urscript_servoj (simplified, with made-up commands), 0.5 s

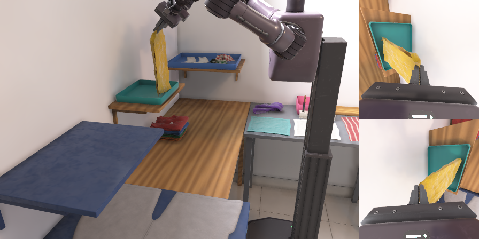R joints 126 29 -97 85 -68 1 55, 656 -72 1472, 68 21 -70, -72 0 -69, 2. L joints 125 31 -96 88 -69 -1 56, 645 71 1464, 68 -21 -70, 72 0 70, 2. Torso joints 940. Base. Camera 113 1418 1624, 28 -88 -39, -95 -30 -3
right: servoj([2.2011, 0.5050, -1.7014, 1.4761, -1.1859, 0.0163, 0.9617])
right: rq_move(250)
left: servoj([2.1825, 0.5350, -1.6733, 1.5402, -1.1996, -0.0154, 0.9829])
left: rq_move(250)
set_torso([0.940])
set_base([0.000, 0.000, 0.0000])

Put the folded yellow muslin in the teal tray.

right: servoj([2.1465, 0.4833, -1.7236, 1.4228, -1.1334, -0.0082, 0.9234])
right: rq_move(255)
left: servoj([2.1269, 0.5142, -1.6971, 1.4844, -1.1443, -0.0426, 0.9389])
left: rq_move(255)
set_base([0.000, 0.000, -0.0001])
